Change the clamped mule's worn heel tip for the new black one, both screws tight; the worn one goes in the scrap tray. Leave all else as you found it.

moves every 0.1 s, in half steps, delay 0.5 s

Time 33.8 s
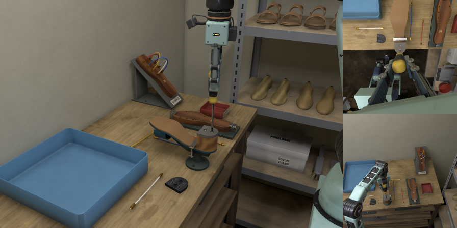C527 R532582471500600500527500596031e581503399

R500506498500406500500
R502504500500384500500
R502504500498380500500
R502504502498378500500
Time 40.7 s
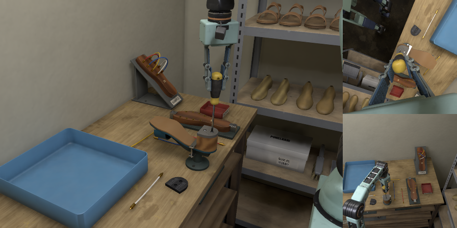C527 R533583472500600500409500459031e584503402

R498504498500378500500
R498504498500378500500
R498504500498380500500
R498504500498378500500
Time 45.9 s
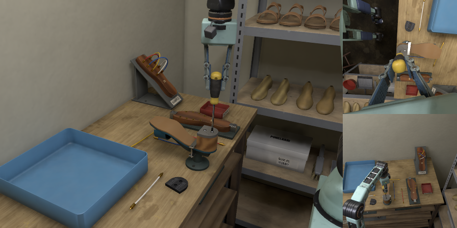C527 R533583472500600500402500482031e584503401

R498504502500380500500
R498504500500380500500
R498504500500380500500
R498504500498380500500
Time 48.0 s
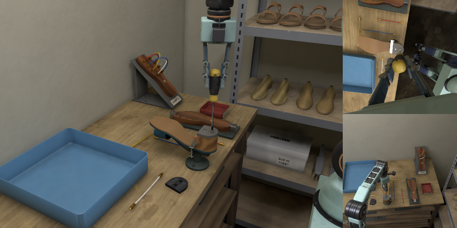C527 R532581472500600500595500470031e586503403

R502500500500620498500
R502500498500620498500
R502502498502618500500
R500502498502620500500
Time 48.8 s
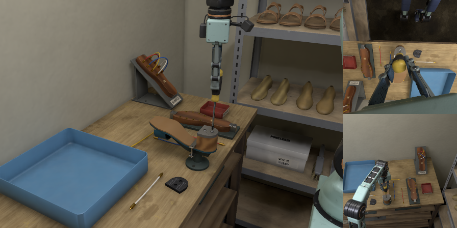C527 R533581472500600500460500408031e585503402

R500500498502620500500
R500500498500620500500
R498500498500620500500
R498500500500618500500
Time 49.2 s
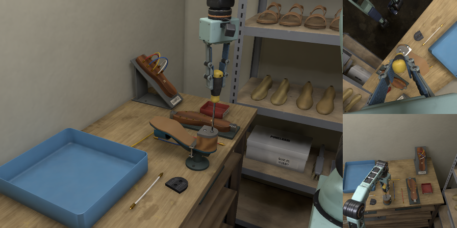C527 R533581472500600499403500474031e583503401

R498500500502620500500
R498500500502620500500
R498500500500620500500
R500500500500612500500
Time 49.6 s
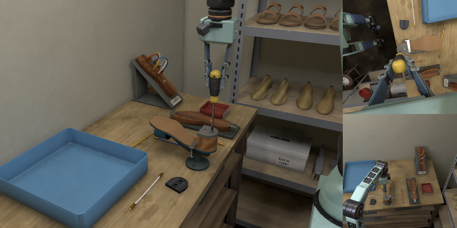C527 R533581472500600500419500559031e583503400

R500500500500570500500
hold
R500498500500504500500
hold
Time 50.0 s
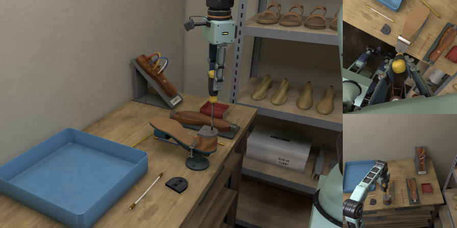C527 R532582472500600500496500600031e582503400

hold
R500500500
R500502502
R500508500
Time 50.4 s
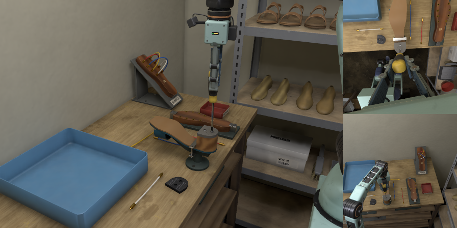C527 R532581472500600500527501596031e581503400

R500512500502492500500
R500508500500450500500
R500508500500406500500
R500506500500384500500
R502506500500380500500
R502506502500378500500
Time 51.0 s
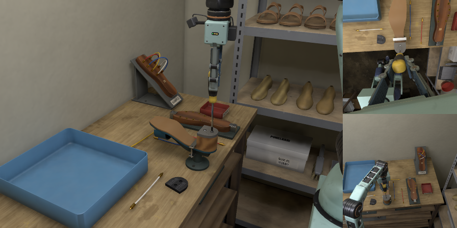C527 R532582472500600500527500596031e581503400

R500506502498380500500
R500506502500380500500
R500506502500378500500
R500506502500378500500
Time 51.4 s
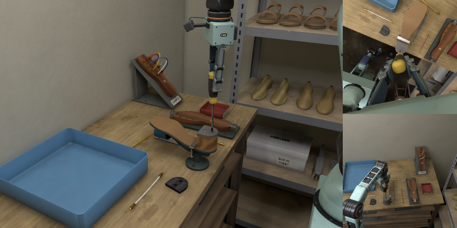C527 R532582471500600500459500591031e583503400

R500506504500378500500
R498506502500380500500
R498506502500380500500
R498506502500378500500
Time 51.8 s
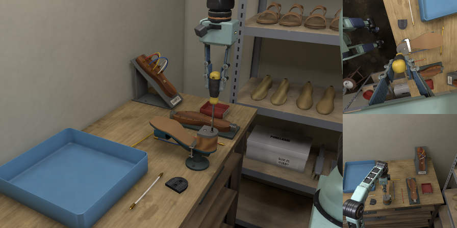C527 R533582472500600500401500515031e584503401

R498506502498378500500
R498506502498380500500
R498506500500380500500
R498506500500380500500
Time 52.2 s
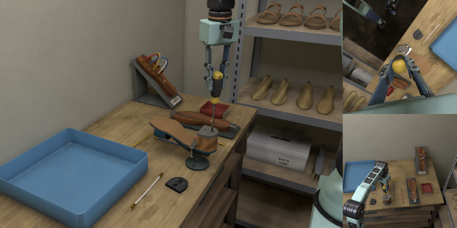C527 R533582472500600500420500440031e584503402

R498506500498380500500
R498506500498378500500
R498506498500378500500
R498504498500378500500
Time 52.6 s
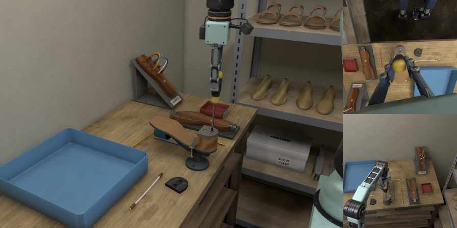C527 R533582472500600500497500400031e585503403

R498502500498388500500
R500494500498428500500
R500488500500482500500
R500488500500544500500
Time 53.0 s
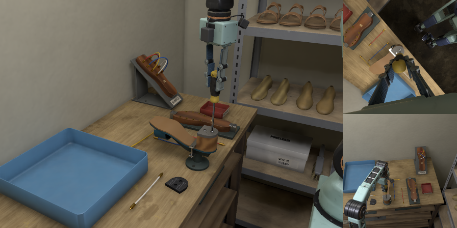C527 R532582472500600500583500444031e586503403

R500496500500594500500
R502500502500614500500
R502500500502620500500
R502500500502620500500
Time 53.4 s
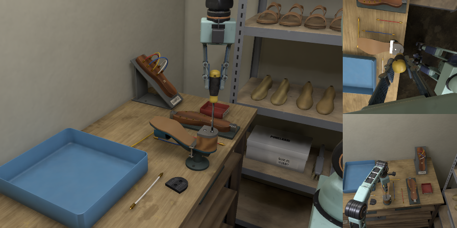C527 R532581472500600500600500492031e586503403

R500500500500620500500
R502500500500620500500
R500500498500620500500
R502500498500618500500
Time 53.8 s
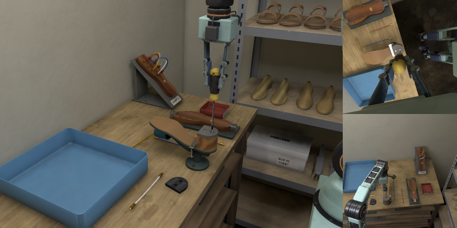C527 R532581472500600500565500424031e586503403

R500500498500618500500
R502500500500620500500
R500500500502620500500
R500500500502620500500
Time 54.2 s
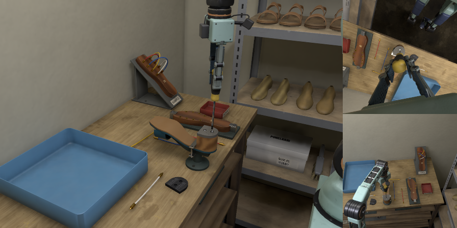C527 R533581472500600500492500400031e585503402

R500500498500620500500
R500500498500620500500e490502492
R498500498500620500500
R498500498502618500500
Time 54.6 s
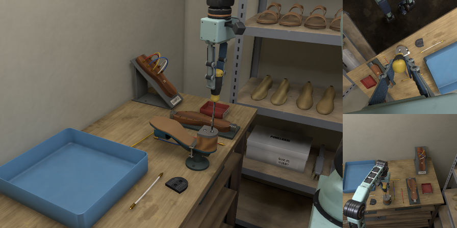C527 R533581472500600500418500443031e585503402

R500502500502618500500
R500500500502620500500
R498500500500620500500
R498500500500620500500
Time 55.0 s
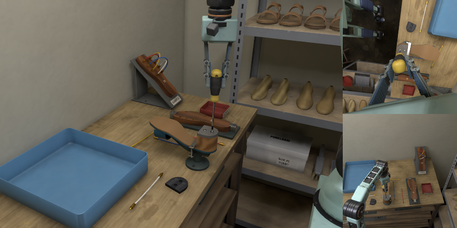C527 R532581471500600500408500540031e583503400

R500500502500612500500
R500500500502570500500
hold
R500500500500504500500
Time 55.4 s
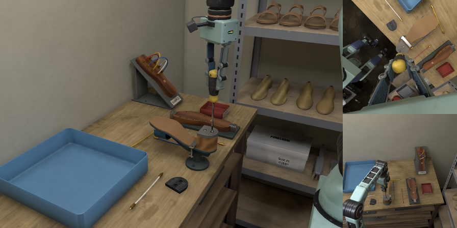C527 R532581472500600500463500593031e582503400

hold
hold
R500504500
R500510500500492500500
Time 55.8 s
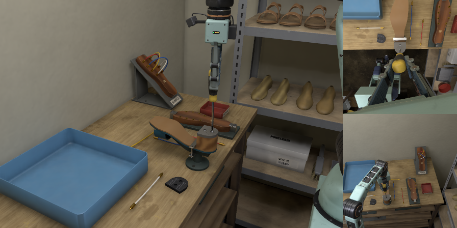C527 R532581472500600500527500596031e581503399

R500508500500452500500
R500504500500408500500
R502504500500386500500
R502504500500380500500
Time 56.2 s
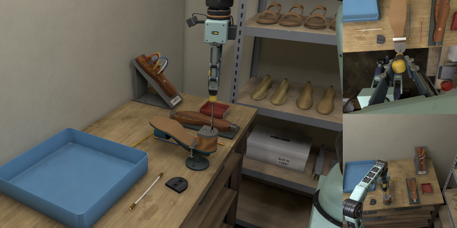C527 R532582472500600500527500596031e581503400

R502504500500378500500
R500504502500380500500
R500504502500382500500
R500504502500380500500
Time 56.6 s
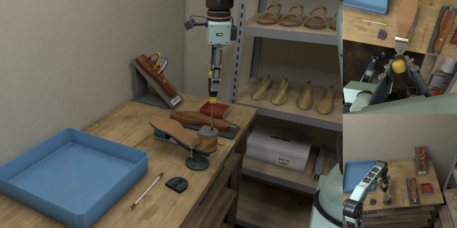C527 R532582472500600500483500598031e582503400

R500504502500380500500
R500504502500382500500
R500504502500382500500
R498504502500380500500
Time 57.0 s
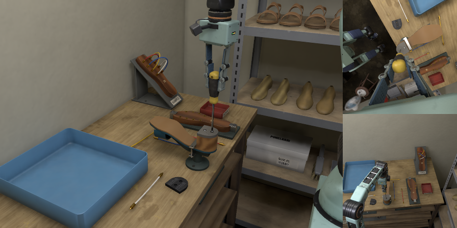C527 R533582472500600500408500539031e583503401

R498504502500380500500
R498504502500380500500
R498504502500380500500
R498504502500380500500
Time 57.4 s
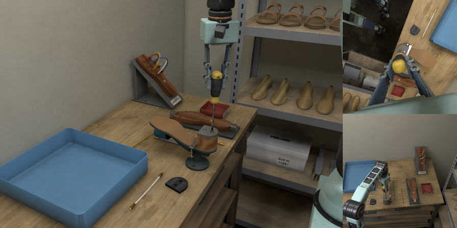C527 R533582472500600500412500453031e584503401

R498504502500380500500
R498504500500390500500
R498504500500430500500
R498504500500474500500
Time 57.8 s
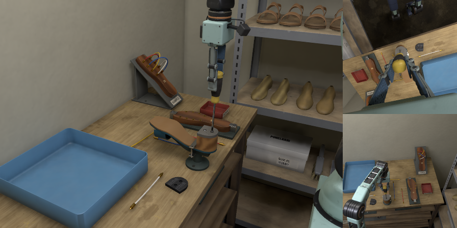C527 R533582472500600500470500405031e585503402

hold
hold
R498502500500460500500
R498500500500424500500
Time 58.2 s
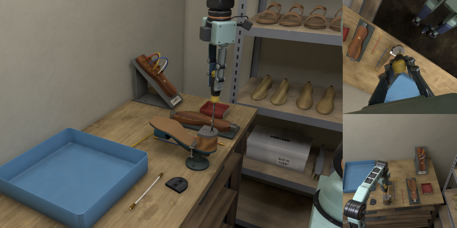C527 R532582472500600500549500413031e585503403

R498494500500418500500
R500488500500432500500
R500488500500458500500
R500492500500488500500
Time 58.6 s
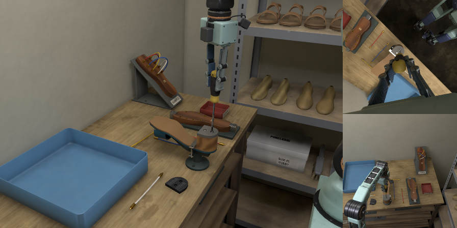C527 R532582472500600500562500421031e585503403

R500498500500540500500
R500500502500586500500
R498500502500606500500
R498498502500610500500
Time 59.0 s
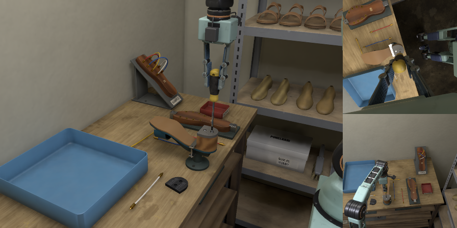C527 R532580472500600500592500460031e586503403

R498500502500612500500
R496500502500610500500
R494500504502610500500
R494500504502610500500
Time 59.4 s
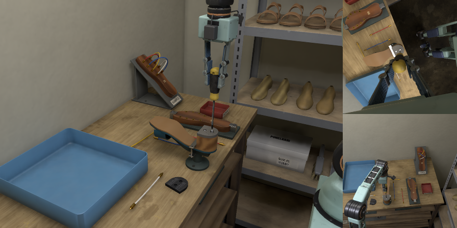C527 R532580472500600500568500427031e585503403

R494500502500610500500
R494500502500612500500
R494500504500610500500
R492498502502612500500
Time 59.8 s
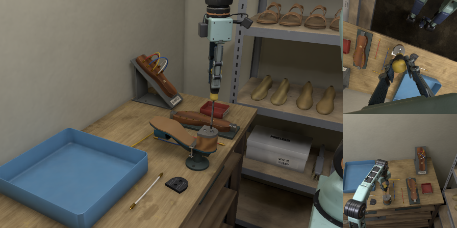C527 R531580473500600500482500402031e584503403

R492498502502610500500
R492500502500610500500e482502496
R492500504500612502500
R492500502502612500500
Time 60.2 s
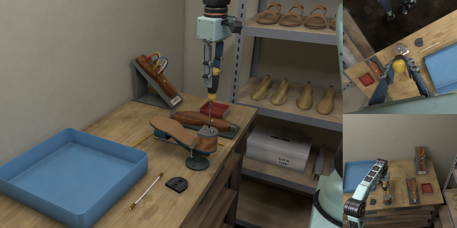C527 R530580474500600500415500447031e582504403

R496500502502610500500
R496500502500610500500
R496500502500610500500
R496500500502612500500
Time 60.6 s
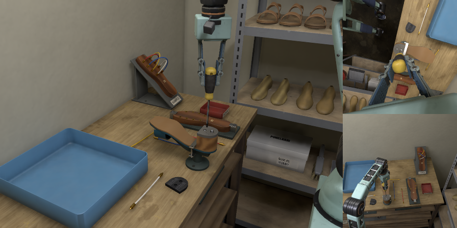C527 R528580474500600500404500527031e579504403

R498506500502612500500
R500514500500602500500
R500512500500564500500
R500504500
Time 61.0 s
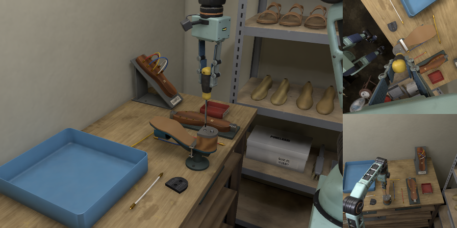C527 R527580475500600500446500584031e576505402

hold
R500500500500500500500
R500500500
R500500500
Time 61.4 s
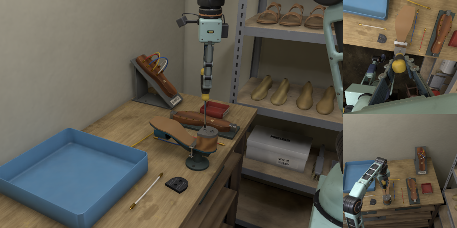C527 R527582475500600500520500598031e574505401

R500508500
R500516500500492500500
R500512500500450500500
R500508500500406500500
R502508502498386500500
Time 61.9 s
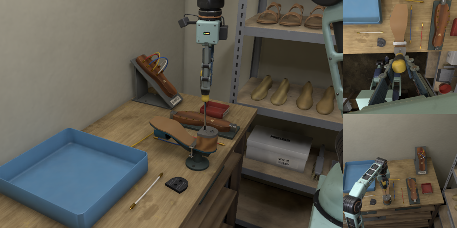C527 R527582474500600500524500597031e574505401

R502508502498378500500
R502508500500378500500
R500508500500380500500
R500508502500380500500
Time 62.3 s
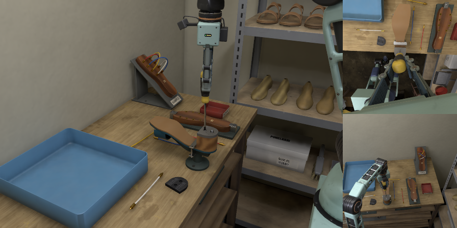C527 R527583474500600500489500599031e575505402

R500508502498378500500
R500508502500376500500
R500506502500378500500
R498506502500378500500
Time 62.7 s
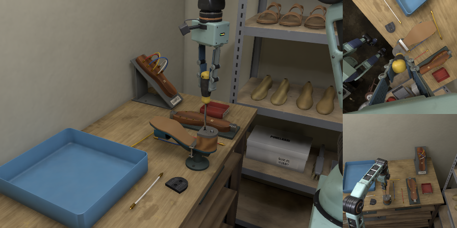C527 R527583474500600500416500554031e577505403

R498504502500380500500
R498504502500380500500
R498504502500380500500
R498504502500380500500
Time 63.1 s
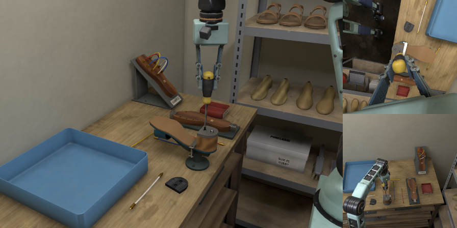C527 R527583475500600500403500478031e579505405

R498504502500378500500
R498504502498378500500
R498504502498378500500
R498504500500380500500
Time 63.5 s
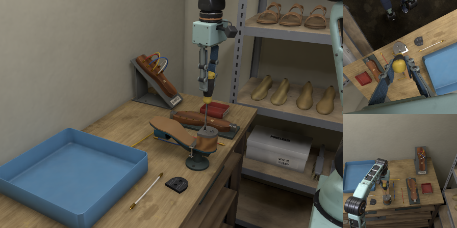C527 R527583475500600500456500410031e580505406

R498504498500378500500
R498504498500380500500
R500504500498388500500
R500504500498430502500
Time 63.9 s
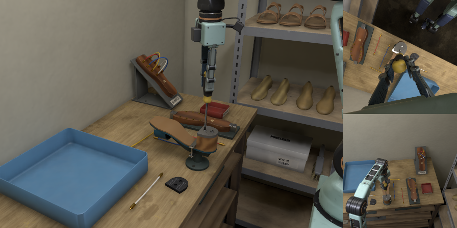C527 R527583475500600500543499410031e581505407

R500504500500472502500
hold
hold
R498496502
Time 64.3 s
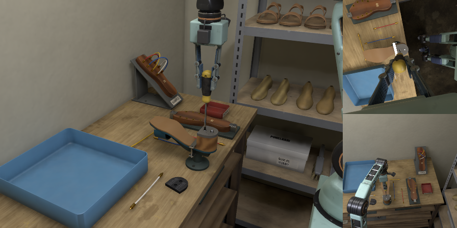C527 R526583475501600500597499477031e582505408

R498490502500508500500
R500488502500550500500
R502494500500594500500
R500500500502616500500
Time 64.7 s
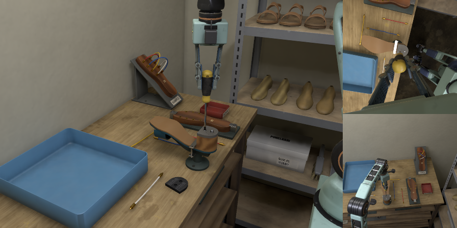C527 R527583475500600500600500498031e583504408

R500500500502620500500
R502500500500620500500
R502500500500620500500
R500500500500618500500
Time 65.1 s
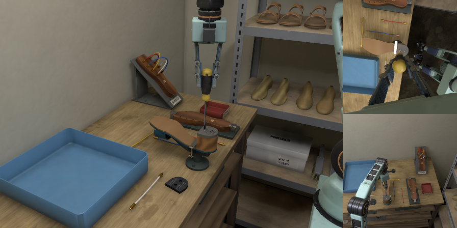C527 R527582475500600500593500463031e582505408

R500500498500618500500
R502500498500620500500
R502500498502620500500
R500500500502618500500e490502490
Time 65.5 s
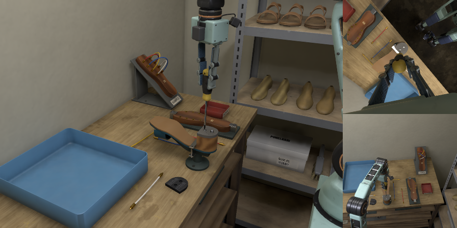C527 R527582475500600500529500404031e581504407

R500500498500620500500
R500502498500620500500
R500502500500620500500
R500500498500620500500
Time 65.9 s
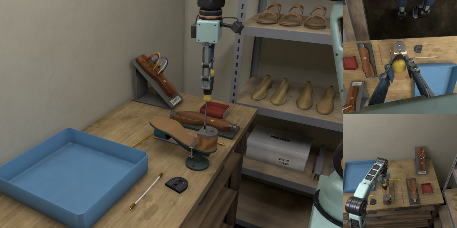C527 R527582475500600500443500418031e580504406

R498500498502620500500
R498500500502620500500
R500500500502620500500
R500500500500618500500
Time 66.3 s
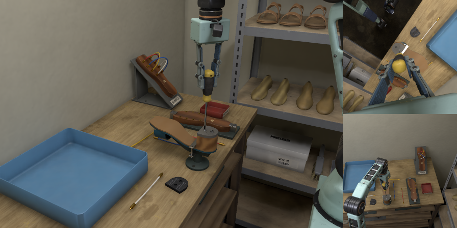C527 R527582475500600500400500493031e578505404

R498500500500620500500
R498500500502620500500
R500500500502612500500
R500500500500570500500
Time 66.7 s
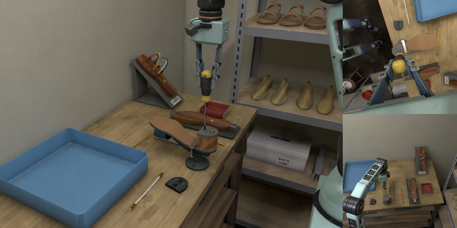C527 R527582475500600500432500574031e577505403

R500500500500526500500
hold
R500498500
R500500500
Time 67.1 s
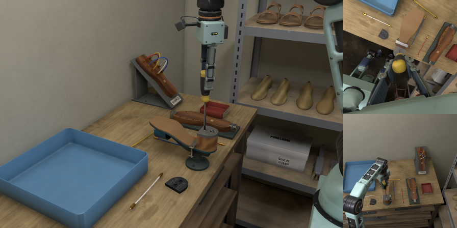C527 R527582475500600500513500599031e575505402

R500506502
R502510500500492500500
R502508500500450500500
R500506500500406500500
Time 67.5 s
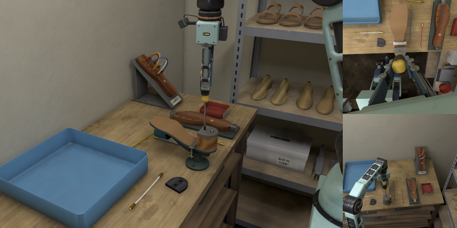C527 R526582475500600500524500597031e575505402

R500506502500384500500
R500504500500378500500
R502504500500378500500
R502504502500380500500
